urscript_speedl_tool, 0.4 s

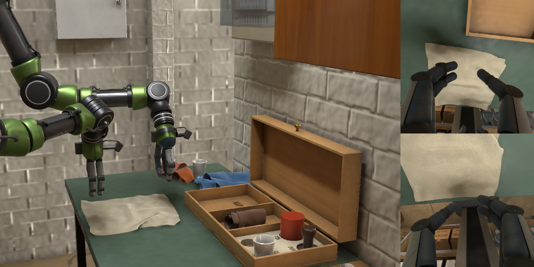R -298 479 1402, 0 100 0, 36 0 -93, 37, tips 0 -27 145, 12 26 146, -12 26 147. L -104 474 1513, 0 100 0, 35 0 -94, 36, tips 0 27 146, 12 -26 147, -12 -26 147. Base. Camera 586, 0 23 97, 100 0 0

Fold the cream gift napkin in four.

speedl(in_tool([-0.007, -0.048, 0.056, -0.03, 0.01, 0.01]), a=5) # right
rq_move(180) # right
set_thumb([0.000, 0.000, 0.000]) # right
set_index([0.000, 0.000, 0.000]) # right
set_middle([0.000, 0.000, 0.000]) # right
speedl(in_tool([0.006, 0.001, 0.066, 0.02, 0.01, 0.00]), a=5) # left
rq_move(182) # left
set_thumb([0.000, 0.000, 0.000]) # left
set_index([0.000, 0.000, 0.000]) # left
set_middle([0.000, 0.000, 0.000]) # left
set_base([0.000, 0.000, 0.000])
